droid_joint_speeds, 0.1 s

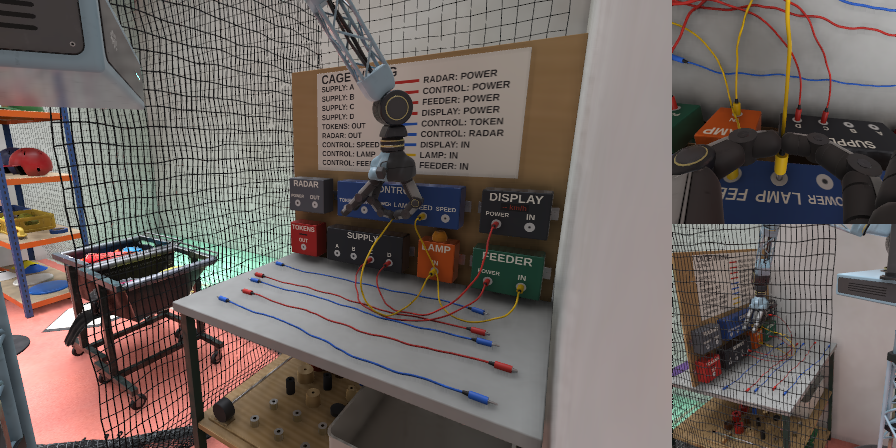R joints -44 62 -27 93 -127 -31 37, 725 315 198, 9 7 -99, -62 79 0, 0, tips 0 -15 156, 30 127 155, 0 6 158, -30 126 156. Torso joints 792. Base. Camera 227 -479 390, 38 90 -22, 92 -39 0

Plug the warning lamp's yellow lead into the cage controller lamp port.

[0.01, -0.04, 0.03, 0.09, 0.03, 0.06, -0.07, 1.00, 0.000, 0.000, 0.000, 0.000, 0.000, 0.000, 0.000, 0.000, 0.000, 0.000, 0.000, 0.000, 0.000, 0.000, 0.000, 0.00]
